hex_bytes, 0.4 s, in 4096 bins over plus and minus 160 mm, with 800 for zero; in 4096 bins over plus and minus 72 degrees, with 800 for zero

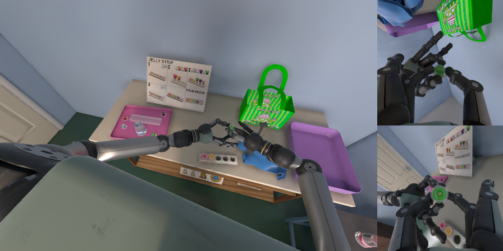R 196 577 376, -72 19 67, 65 52 55, 18, tips 0 -19 144, 23 88 141, 0 17 146, -23 86 142. L 184 578 380, 97 2 24, -22 -36 91, 19, tips 0 19 145, 23 -78 145, 0 -18 147, -23 -78 145. Base. Head 22 55. Camera 790, 0 82 57, 100 0 0

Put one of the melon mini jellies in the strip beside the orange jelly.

83C80275D800800800F898008008008008008008008008008007EE8098798367157F481A7B2D1480082E8088007F37F98007BD80E800800800800800800800800
